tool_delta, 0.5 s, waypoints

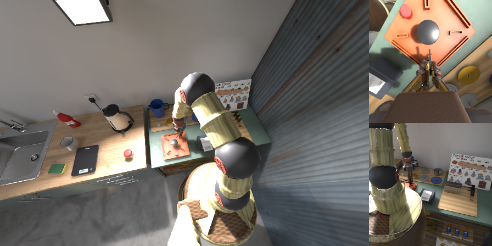R -35 944 440, 1 100 0, -84 1 55, 3. Base. Camera 1895, 0 87 50, 100 0 0

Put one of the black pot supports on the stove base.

R499499505500500500497
